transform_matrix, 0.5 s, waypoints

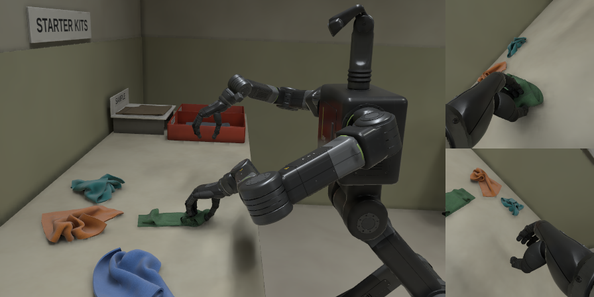R 454 -311 202, 9 1 -100, 99 15 9, 40, tips 15 19 124, 21 74 125, 4 74 125, -13 75 122, -28 77 109. L 456 -5 23, 22 -8 -97, -91 36 -23, 28, tips 15 -26 125, 21 -69 125, 4 -68 125, -13 -68 122, -28 -69 109. Base. Camera 408 1170 602, -1 -96 -29, -100 0 4
right matrix: -0.147 0.985 0.087 0.454 0.989 0.147 0.009 -0.311 -0.003 0.087 -0.996 0.202; gripper: 0.040; thumb: 0.015 0.019 0.124; index: 0.021 0.074 0.125; middle: 0.004 0.074 0.125; ring: -0.013 0.075 0.122; little: -0.028 0.077 0.109
left matrix: -0.365 -0.906 0.216 0.456 -0.931 0.356 -0.081 -0.005 -0.003 -0.230 -0.973 0.023; gripper: 0.028; thumb: 0.015 -0.026 0.125; index: 0.021 -0.069 0.125; middle: 0.004 -0.068 0.125; ring: -0.013 -0.068 0.122; little: -0.028 -0.069 0.109
base: 0.000 0.000 0.000

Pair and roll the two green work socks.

right matrix: -0.147 0.985 0.087 0.455 0.989 0.147 0.009 -0.311 -0.004 0.088 -0.996 0.202
left matrix: -0.366 -0.896 0.251 0.462 -0.931 0.352 -0.097 -0.007 -0.001 -0.269 -0.963 0.022; gripper: 0.011; thumb: 0.015 -0.034 0.125; index: 0.021 -0.059 0.126; middle: 0.004 -0.060 0.125; ring: -0.013 -0.057 0.122; little: -0.028 -0.059 0.109
